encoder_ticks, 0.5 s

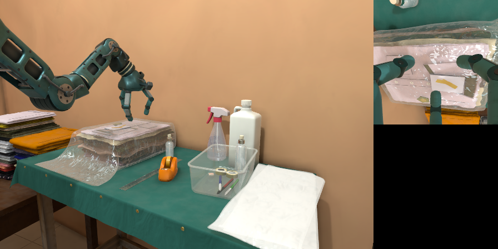R joints -11 42 83 -25 -86 -135, 657 80 184, 17 11 -98, -80 59 -8, 69, tips 0 -43 152, 37 21 153, -37 21 153. Torso joints 628. Camera -76 -643 351, 81 54 -21, 55 -83 0
1919,2528,2989,1765,1071,507,69,0,-43,152,37,21,153,-37,21,153,628

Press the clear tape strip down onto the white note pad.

1985,2542,2947,1738,1066,707,70,0,-44,152,37,22,153,-37,22,152,628
